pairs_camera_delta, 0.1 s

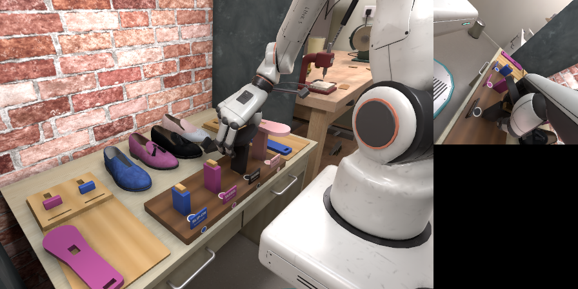R 60 16 783, -10 80 59, -78 31 -55, 26, tips 19 41 178, 29 87 174, 6 89 180, -14 61 79, -31 59 72. Base. Camera 495, 0 -88 -48

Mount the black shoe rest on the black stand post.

position x=+0 y=-1 z=+0 rotation rx=+0.1 ry=-0.1 rz=+0.1 grip=+10 thumb thumb_x=+0 thumb_y=-9 thumb_z=+0 index index_x=-1 index_y=+3 index_z=+0 middle middle_x=+0 middle_y=-2 middle_z=-1 ring ring_x=-1 ring_y=+0 ring_z=+0 little little_x=+1 little_y=+0 little_z=+0 | base forward=+0 left=+0 turn_left=+0.0
